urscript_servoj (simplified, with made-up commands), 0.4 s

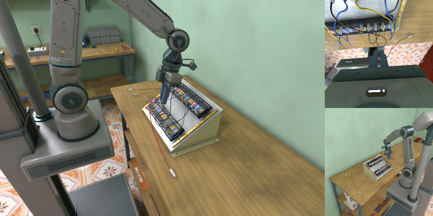R joints -8 9 -27 120 -1 64 -20, 382 -118 200, -22 -2 -98, 1 -100 1, 7. Torso joints 484. Base. Camera 124 -675 564, 35 76 -55, 91 -41 1
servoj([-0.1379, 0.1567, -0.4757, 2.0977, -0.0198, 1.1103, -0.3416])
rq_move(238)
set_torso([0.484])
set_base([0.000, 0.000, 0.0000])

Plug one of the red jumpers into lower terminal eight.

servoj([-0.2399, 0.2467, -0.3775, 2.1421, 0.0583, 0.9895, -0.1862])
rq_move(255)
